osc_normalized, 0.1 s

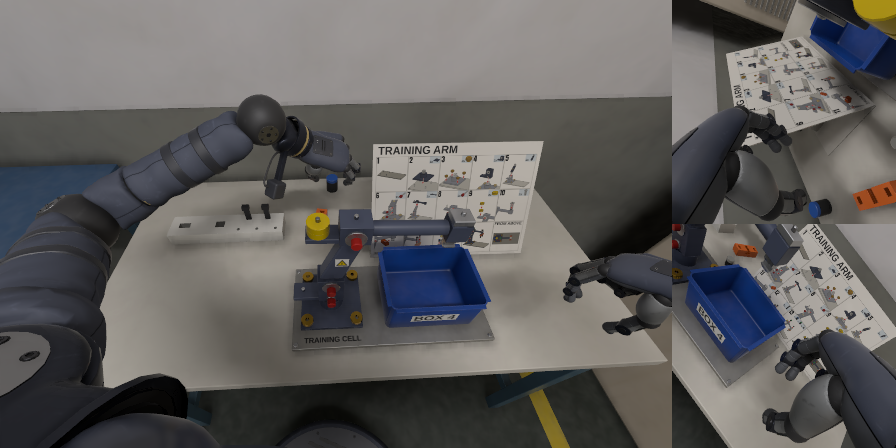R 431 -280 242, 0 0 -100, 71 71 0, 41, tips 15 18 124, 23 75 125, 6 75 126, -10 40 66, -21 39 60. L 579 197 254, 46 17 -87, -34 94 1, 51, tips 15 -14 125, 24 -80 126, 6 -80 126, -10 -40 66, -22 -39 60. Base. Head 19 48. Camera 124 26 650, 63 22 -75, 33 -94 0

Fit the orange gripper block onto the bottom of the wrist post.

[0.000, 0.000, 0.000, 0.000, 0.000, 0.000, 0.14, 0.000, 0.000, 0.000, 0.000, 0.000, 0.000, 0.000, 0.000, 0.000, 0.000, 0.000, 0.000, 0.000, 0.000, 0.000, 0.019, 0.067, -0.163, 0.015, -0.080, -0.031, -0.08, 0.000, 0.000, 0.000, 0.000, 0.000, 0.000, 0.000, 0.000, 0.000, 0.000, 0.000, 0.000, 0.000, 0.000, 0.000, 0.000, 0.000, 0.000, 0.000, 0.000]
